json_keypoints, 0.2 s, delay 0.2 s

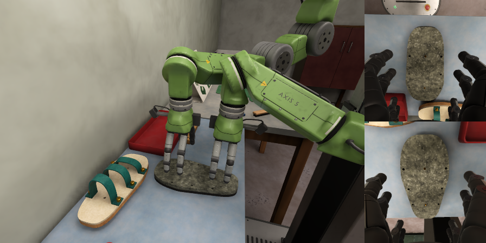R 409 116 871, -2 0 -100, 0 -100 0, 126, tips 18 -72 147, 18 72 147, -18 73 147, -18 -72 146. L 287 118 871, 3 -1 -100, 1 100 -1, 108, tips 19 63 147, 18 -62 147, -18 -62 147, -18 62 147. Base. Camera 285 569 1224, 23 -85 -47, -96 -27 2
{"right": {"points": [411.3, 116.5, 990.6, 409.6, 189.4, 870.5, 409.3, 43.3, 870.7], "thumb": [18.4, -72.0, 146.5], "index": [18.4, 72.1, 146.7], "middle": [-18.4, 72.6, 146.8], "ring": [-18.4, -72.1, 146.5]}, "left": {"points": [283.5, 118.5, 991.0, 287.7, 181.8, 870.6, 286.4, 53.4, 871.5], "thumb": [18.6, 62.6, 146.9], "index": [18.4, -61.8, 146.8], "middle": [-18.4, -61.9, 146.7], "ring": [-18.4, 61.9, 147.0]}, "base": [0.0, 0.0, 0.000]}

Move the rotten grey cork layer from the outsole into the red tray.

{"right": {"points": [410.6, 116.3, 979.0, 408.9, 189.2, 858.9, 408.5, 43.1, 859.2], "thumb": [18.4, -72.1, 146.5], "index": [18.4, 72.4, 146.6], "middle": [-18.4, 72.0, 146.7], "ring": [-18.4, -72.2, 146.4]}, "left": {"points": [283.4, 118.0, 978.8, 287.6, 181.5, 858.4, 286.4, 52.8, 859.3], "thumb": [18.6, 62.7, 146.9], "index": [18.4, -62.2, 146.8], "middle": [-18.4, -62.3, 146.7], "ring": [-18.4, 62.2, 146.9]}, "base": [0.1, -0.2, 0.000]}
